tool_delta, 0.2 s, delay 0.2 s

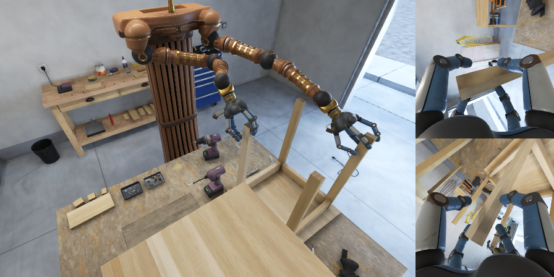R 178 680 793, 41 71 -58, 82 -2 57, 88, tips 0 -53 179, 58 0 178, 0 54 178, -56 0 179. L 711 685 708, 55 44 -71, -73 66 -15, 84, tips 0 52 179, 52 0 178, -1 -52 179, -52 0 179. Camera 1225, -1 66 75, 100 2 0

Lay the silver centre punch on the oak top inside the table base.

R494500493500500500501t500501500i496500500m500500500r502500500 L500500488500500500491t500495500i496500500m501505500r505500500
